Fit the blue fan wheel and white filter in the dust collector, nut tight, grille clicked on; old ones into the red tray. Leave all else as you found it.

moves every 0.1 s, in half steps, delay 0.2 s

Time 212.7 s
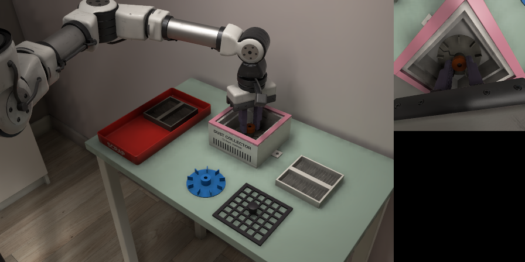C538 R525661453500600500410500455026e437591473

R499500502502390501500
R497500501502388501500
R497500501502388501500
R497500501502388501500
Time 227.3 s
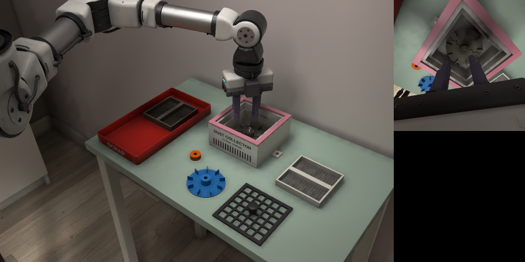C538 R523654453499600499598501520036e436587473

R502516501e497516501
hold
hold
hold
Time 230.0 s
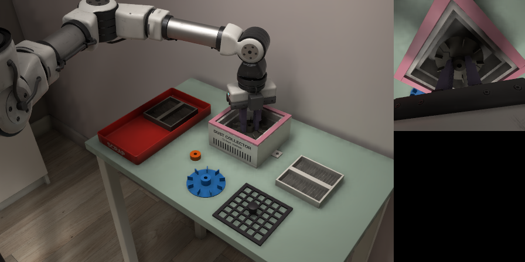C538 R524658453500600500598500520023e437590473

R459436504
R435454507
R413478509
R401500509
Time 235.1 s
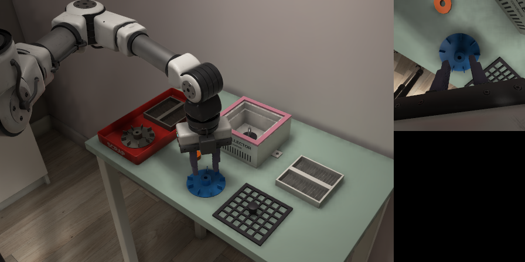C538 R495663416500600500598500520037e429594475

hold
R499508502
R497514501
R498524499
R500530500
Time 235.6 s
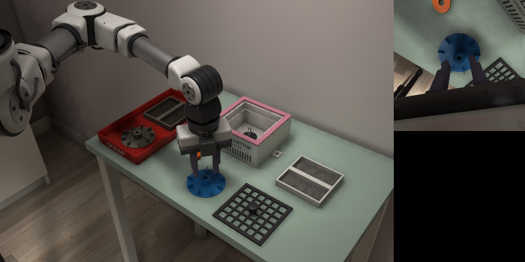C538 R495664416500600500598500520037e428595475

R500528500
R500518500
R500510500
hold
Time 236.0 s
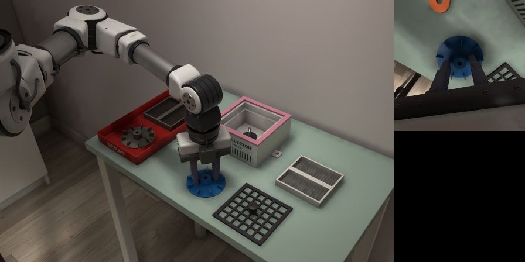C538 R495669416500600500598500520037e429598475

hold
R500498500500500500464
hold
hold
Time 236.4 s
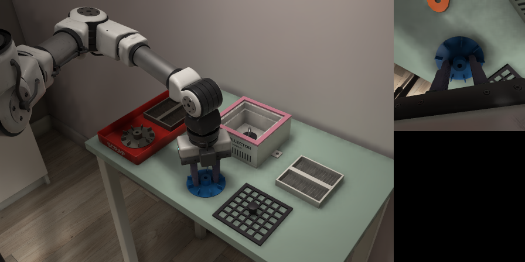C538 R495670416500600500598500520037e429598475

hold
hold
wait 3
R500492500
R500478500
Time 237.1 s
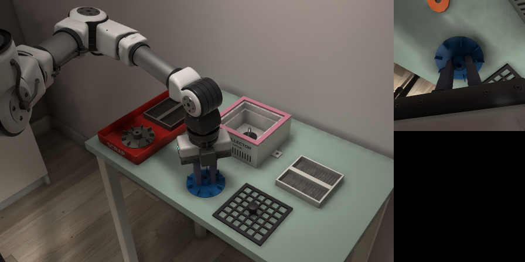C538 R495670416500600500598500520023e429598475

R502458501
R503440503
R510424514
R522418530
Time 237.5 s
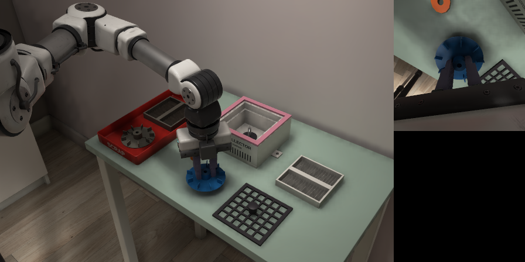C538 R495662416500600500598500520023e428593476

R539434550
R549454564e503484499
R556472574e507494498
R560482577e516500497
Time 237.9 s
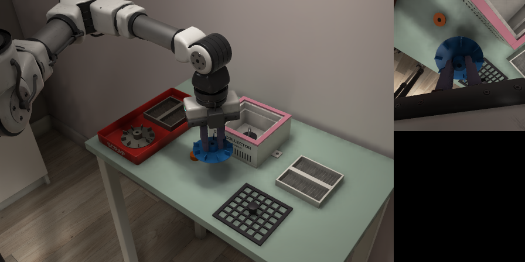C538 R503648426500600500598500520023e428586475

R561488580e523498495
R560492577
R555506572
R549522564
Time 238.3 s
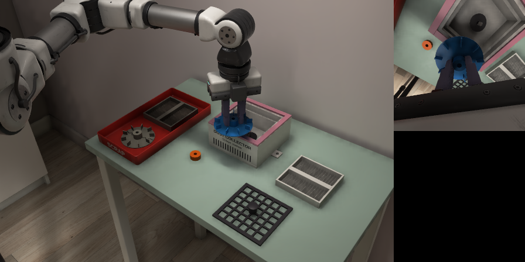C538 R516645442500600500598500520023e432586475

R536542547
R521554527
R509548511
R503530503
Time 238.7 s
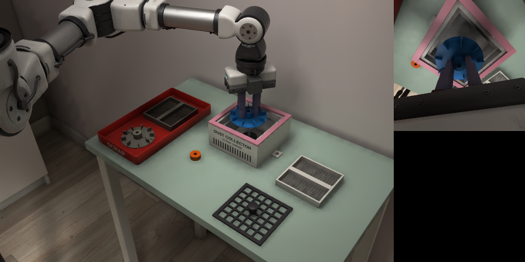C538 R524652453500600500598500520023e436590473

R500514500500500500500
hold
hold
hold
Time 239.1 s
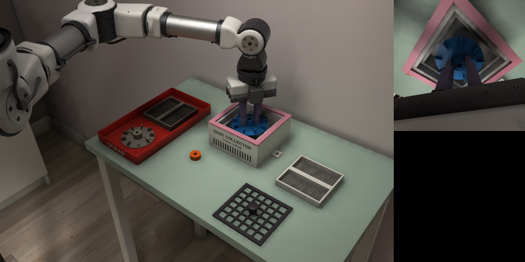C538 R524656453500600500598500520023e437592473

hold
R500506500
R502514501
R502520501
R500520500
R499520502
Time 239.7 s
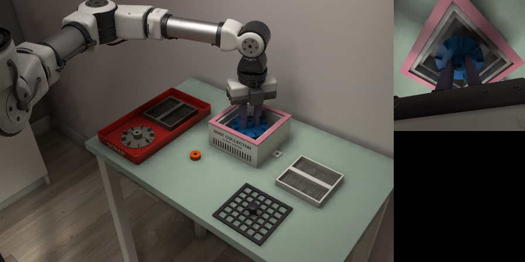C538 R525659453500600500598500520023e437593473

R499516502
R500510500
hold
hold
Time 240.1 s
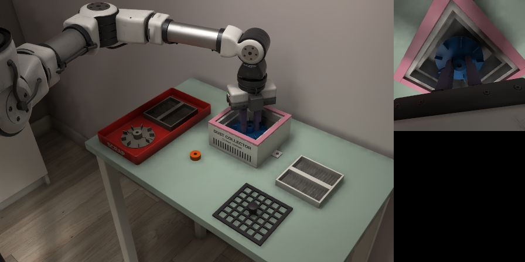C538 R524662453500600500598500520023e437594473

hold
R500506500
R500514500
R500518500
R500516500500502500500
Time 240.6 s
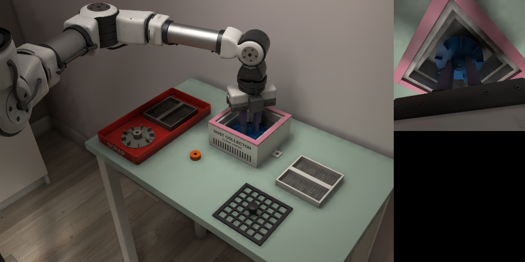C538 R525664453500600500598500520023e437595473

R500510500
hold
hold
R499502502500500500513
R499500502
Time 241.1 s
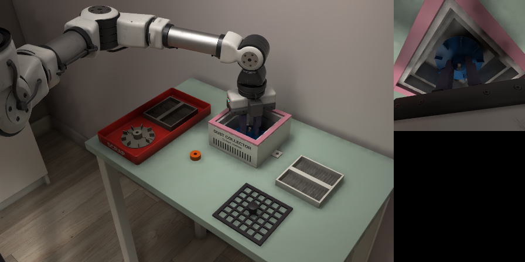C538 R525665453500600500598500519023e437596473

hold
R500500500
hold
hold
hold
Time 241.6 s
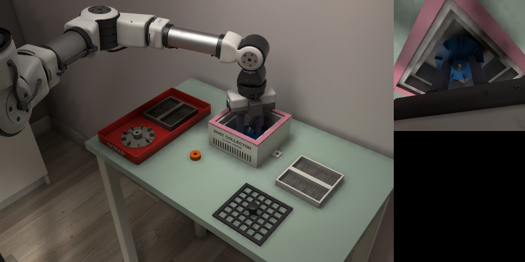C538 R524666453500600500598500519036e437596473

hold
R500490500
R500476500
R500458500
R494446498
R480438492
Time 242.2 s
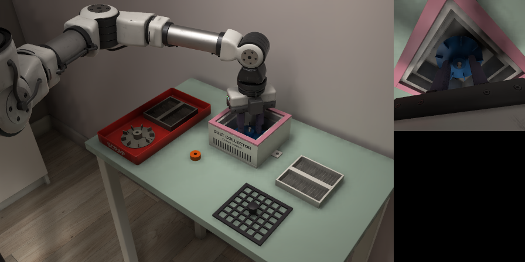C538 R524662453500600501598500519036e437594473

R459436483500500500504
R435452473e448480513
R413472464499498502500e428490515
R403488461e422496513
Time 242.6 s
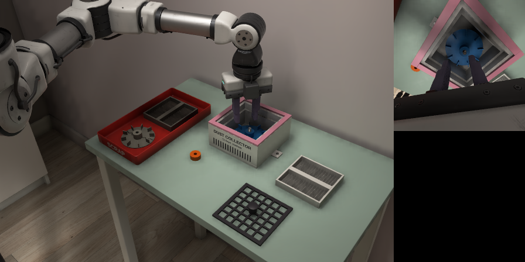C538 R518649451501600501598499519036e429588475

R403498461
R413520464
R425546470
R452564481
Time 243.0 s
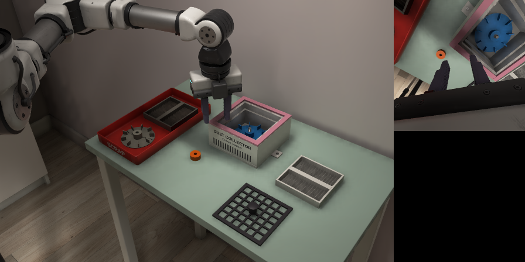C538 R498647443500600501598499520040e413587478

R476570488
R491556495
R496536499
R500516500
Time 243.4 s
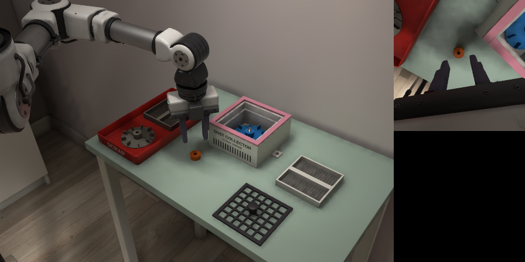C538 R489660439500600500598500520040e408593478

hold
hold
R500500500
R500502500
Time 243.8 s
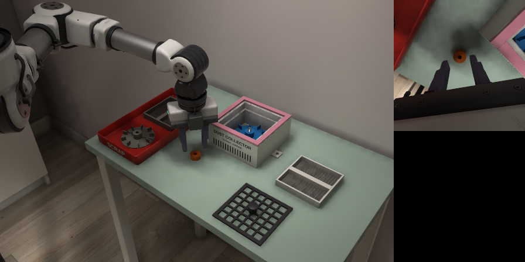C538 R489663439500600500598500520040e408594478

R500508500500498500500
R500514500
R500524500
R500530500
R500528500
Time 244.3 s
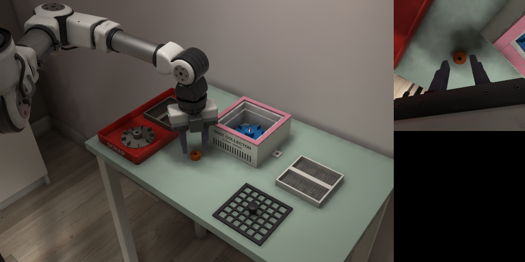C538 R489666439500600500598500521040e409596478

R502520501
hold
R500504500
hold
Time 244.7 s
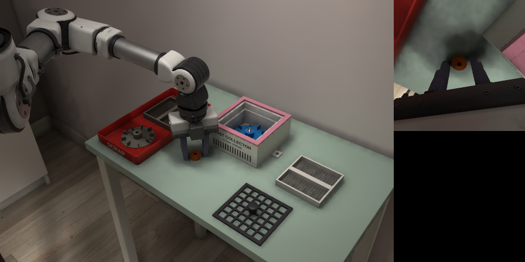C538 R489671439500600500598500521040e409598477

R500500500500500500460
hold
hold
hold
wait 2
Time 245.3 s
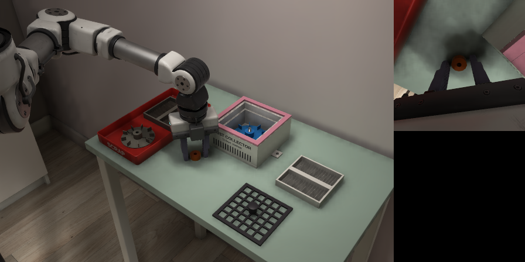C538 R489671439500600500598500521033e409598477

hold
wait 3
R500488500
R500474500
R500452500
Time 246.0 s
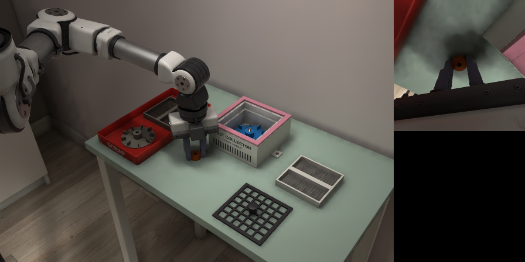C538 R489671439500600500598500521026e409598478

R502434501500498500500
R515420507500490500500
R532420512500480500500
R547440517500472500500e536478499
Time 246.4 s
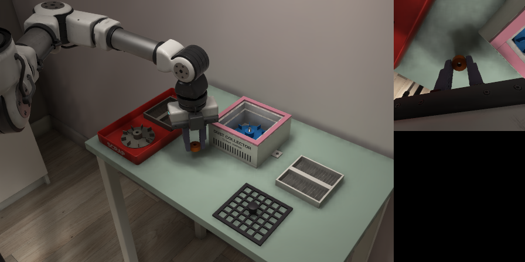C538 R490659439500600500597500522026e409591478

R556468522500466500500
R561490525500462500500
R561500525500462500500
R561504525500462500500
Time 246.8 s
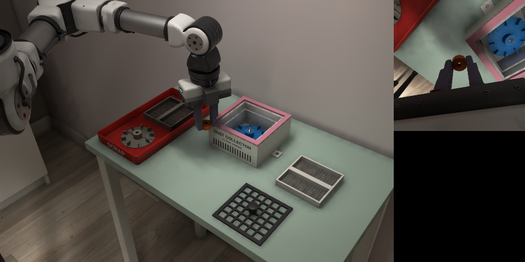C538 R500649443500600500590500543026e418588477

R561506525501462498500
R562506524501464498500
R560508523500464500500
R552520521500468500500
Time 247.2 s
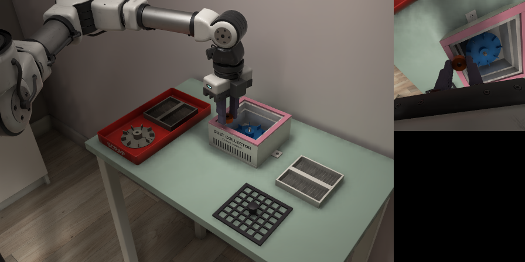C538 R513649449500600500574500567026e429588475

R543532518501474498500
R526534512501484498500
R511528505
R502514501
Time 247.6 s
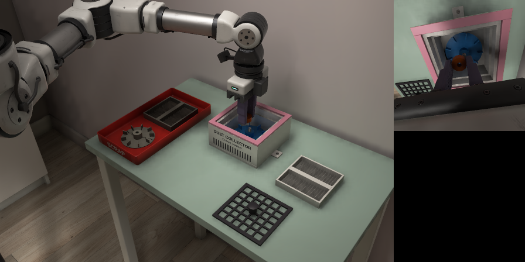C538 R524654453500600499558501581026e436591473

hold
hold
hold
R500506500
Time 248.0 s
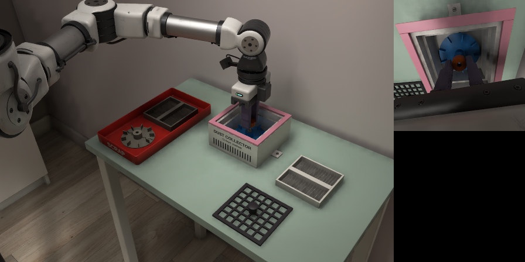C538 R524657453500600500557500582026e436592473

R502510501
R502514501
R500516500
R500516500
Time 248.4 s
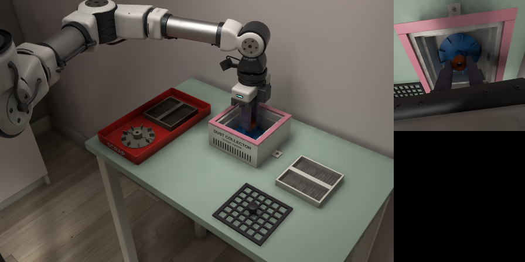C538 R525659453500600500557500582026e437593473

R500512500
hold
R500502500
hold
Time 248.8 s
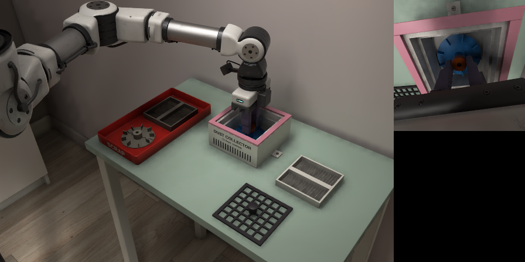C538 R525661453500600500558500582026e437594473

hold
R500502500500522500500
R500502500500548500500
R500502500500578500500
R499502502500600500500e500504500
R499502502500612500500
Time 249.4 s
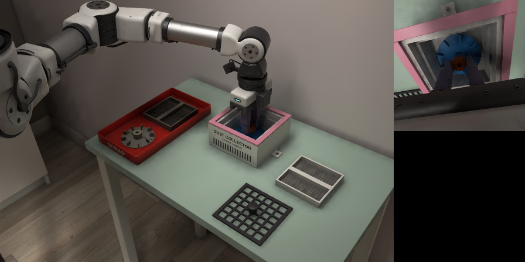C538 R525661453500600500575500566026e437593473

R499502502500612500500
R500502500500612500500
R500502500500612500500
R500502500499612502500
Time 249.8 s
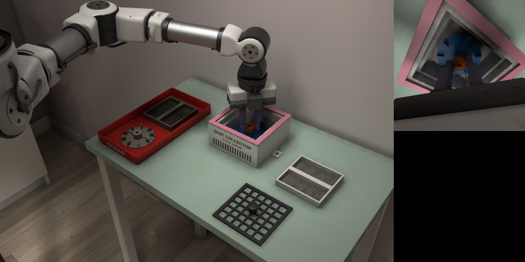C538 R525661453500600500600500492026e437593473

R502502501499612502500
R502502501497614501500
R502502501497614501500
R502502501500612500500
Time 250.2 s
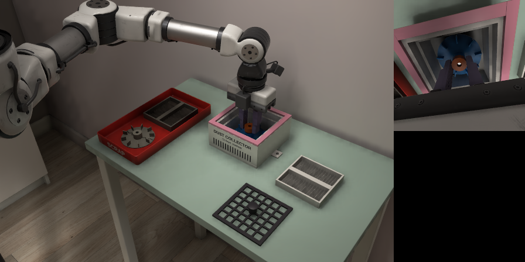C538 R524661453500600500561500421026e437593473

R502502501500612500500
R502502501498612499500
R502502501498612499500
R502502501500612500500
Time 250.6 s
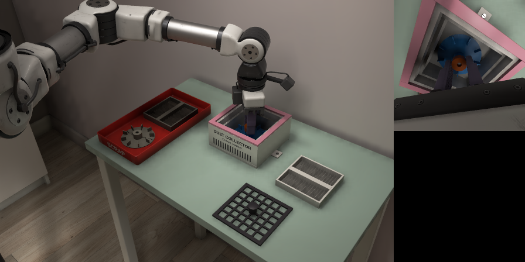C538 R524661453500600500483500401026e437592473

R502502501497612501500e503508499
R502502501497614501500
R500502500497614501500
R500502500499612502500
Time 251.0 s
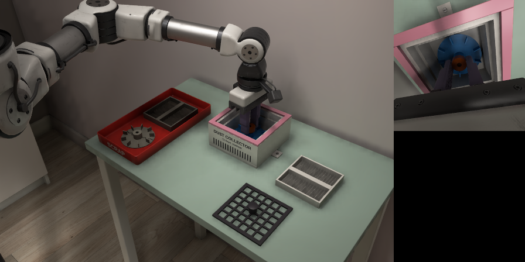C538 R524661453500600500416500446026e437592473

R501502498499612502500
R501502498497612501500
R500502500499612502500
R500502500499612502500
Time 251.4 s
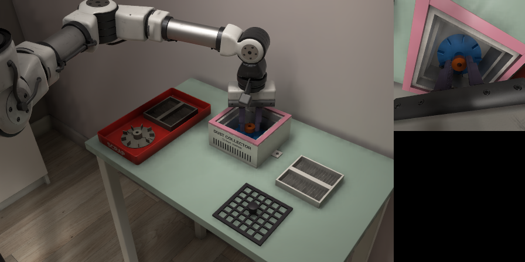C538 R525661453500600500403500525026e437592473

R500502500499612502500
R500502500499614502500
R500502500499610502500e503504499
R500502500499590502500
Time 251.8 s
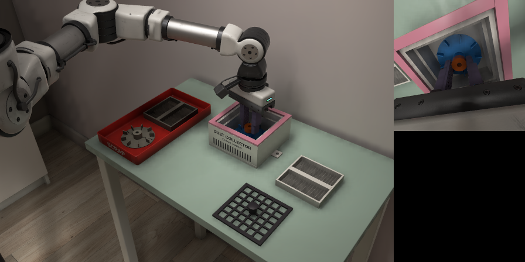C538 R525661453500600500453500588026e437591473

R500502500499564502500
R500502500499534502500
R500502500500512500500
hold
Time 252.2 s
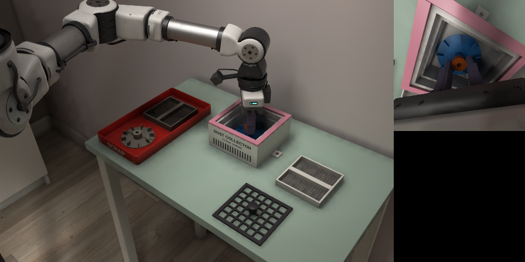C538 R525661453500600500510500600026e437592473

hold
R500502500499500502510
R500502500499500502509
hold
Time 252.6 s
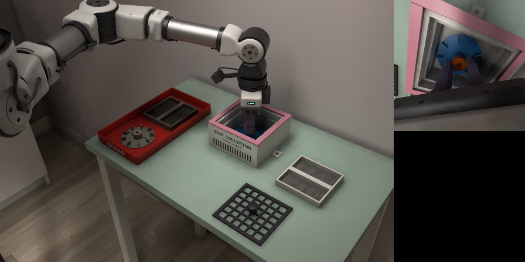C538 R525661453500600500512500599026e437592473

hold
hold
hold
hold
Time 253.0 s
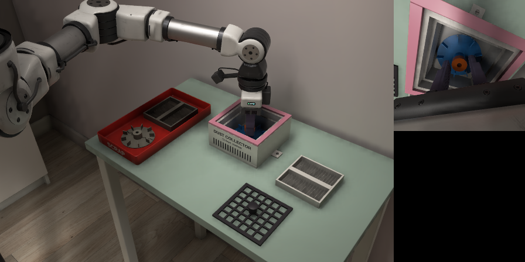C538 R525662453500600500512500599035e437592473

hold
R500500500500478500500
R500500500500452500500
R500500500503424499500
R499500502503406499500
R500500500500396500500e496506501
